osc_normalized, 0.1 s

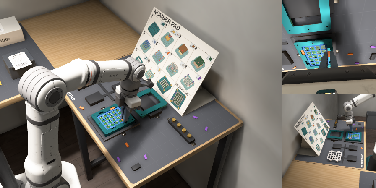R 396 180 53, -19 -4 -98, 19 -98 0, 7. Camera 134 -634 985, 27 67 -69, 93 -38 0

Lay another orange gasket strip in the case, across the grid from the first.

[0.002, 0.004, -0.001, -0.003, 0.002, 0.013, 1.00]
